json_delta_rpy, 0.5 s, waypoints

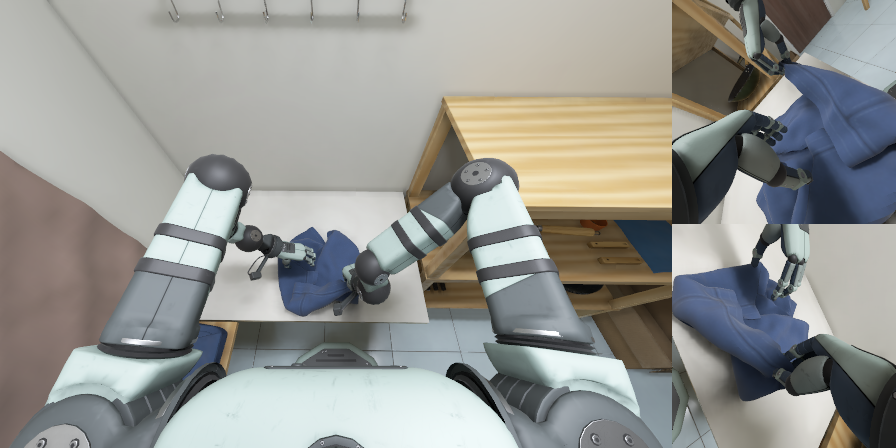R 339 -44 120, -14 -6 -99, 93 34 -15, 0, tips 13 41 101, 18 53 106, 1 49 105, -10 43 102. L 416 116 104, -1 -7 -100, -13 99 -7, 60, tips 13 -5 105, 17 -79 107, 4 -75 105, -10 -75 102. Base. Head 0 56. Camera 126 1 777, 55 0 -83, 0 -100 0

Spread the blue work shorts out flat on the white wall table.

{"right": {"position": {"x": 0.0, "y": -0.1, "z": 0.2}, "thumb": {"thumb_x": 5.8, "thumb_y": 28.6, "thumb_z": -20.2}, "index": {"index_x": -1.0, "index_y": -28.2, "index_z": -14.0}, "middle": {"middle_x": 2.6, "middle_y": -11.7, "middle_z": -6.0}, "ring": {"ring_x": 0.0, "ring_y": 0.7, "ring_z": 0.1}}, "left": {"position": {"x": -12.1, "y": -27.9, "z": -16.0}, "rotation": {"roll": -0.5, "pitch": -0.2, "yaw": -9.5}, "grip": 0.69, "thumb": {"thumb_x": 0.0, "thumb_y": -0.5, "thumb_z": 0.0}, "index": {"index_x": 0.4, "index_y": 3.6, "index_z": -1.6}, "middle": {"middle_x": 0.0, "middle_y": 2.0, "middle_z": 0.0}, "ring": {"ring_x": 0.0, "ring_y": 1.1, "ring_z": 0.0}}}
